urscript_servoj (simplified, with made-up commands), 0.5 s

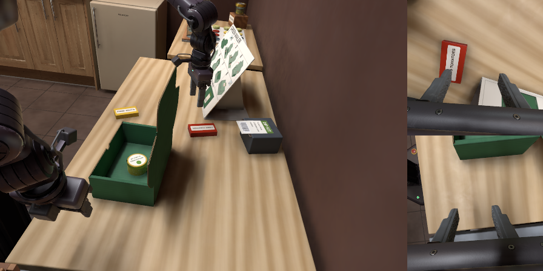R joints 83 70 -110 107 -54 8 34, 411 -260 133, -1 36 -93, 100 2 0, 51. L joints 89 31 -120 59 -63 14 -31, 589 287 118, -1 0 -100, -45 90 0, 72. Torso joints 861. Base. Camera 664 -585 608, -3 80 -60, 99 11 11
right: servoj([1.4558, 1.2244, -1.9151, 1.8598, -0.9373, 0.1420, 0.5863])
right: rq_move(137)
left: servoj([1.5477, 0.5349, -2.0979, 1.0342, -1.0921, 0.2530, -0.5440])
left: rq_move(87)
set_torso([0.861])
set_base([0.000, 0.000, 0.0000])

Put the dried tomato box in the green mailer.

right: servoj([1.4561, 1.2251, -1.9149, 1.8628, -0.9372, 0.1403, 0.5878])
left: servoj([1.4562, 0.3037, -2.1452, 0.7379, -1.0536, 0.3525, -0.6586])
set_base([0.000, 0.000, -0.0004])
